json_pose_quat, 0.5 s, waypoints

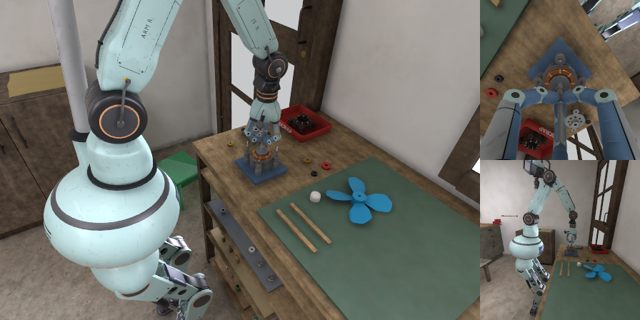R 371 -34 119, 0 2 -100, -25 97 2, 4, tips 0 -10 132, 10 5 132, -8 5 132. Base. Camera -101 -642 666, 42 65 -63, 85 -53 1
{"arm": {"position": [0.371, -0.034, 0.119], "rotation": [0.000, 0.124, -0.992, -0.008], "gripper": 0.004, "thumb": [0.000, -0.010, 0.132], "index": [0.010, 0.005, 0.132], "middle": [-0.008, 0.005, 0.132]}, "base": [0.000, 0.000, 0.000]}

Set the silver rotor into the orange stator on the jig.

{"arm": {"position": [0.372, -0.032, 0.113], "rotation": [0.004, 0.124, -0.992, -0.003], "gripper": 0.000, "thumb": [0.000, 0.000, 0.125], "index": [-0.006, -0.002, 0.119], "middle": [0.006, -0.004, 0.119]}}
